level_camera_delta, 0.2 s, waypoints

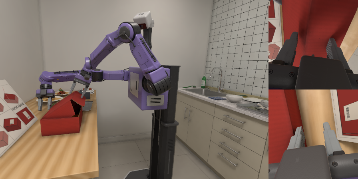R -554 293 848, 15 88 -46, -96 2 -26, 40. L -355 195 863, -40 91 -11, 88 41 24, 60. Base. Camera 379, 1 18 98, 100 -3 0

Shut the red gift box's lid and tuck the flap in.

R512522486501500502500 L499500500500500500499 B500500500
